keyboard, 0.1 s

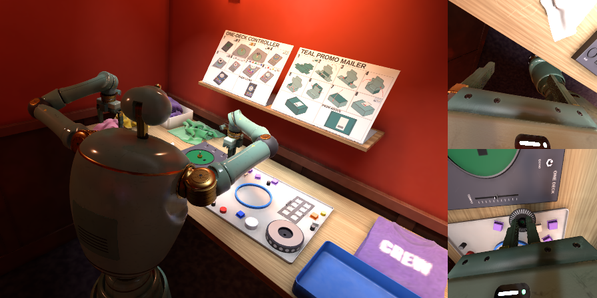R 116 730 1219, 0 100 0, 57 0 82, 17. L -480 627 1256, -1 100 0, 91 1 -42, 110. Base. Camera 826, 5 49 87, 99 -11 0

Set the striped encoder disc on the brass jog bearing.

R> a22 r4 w10 x16
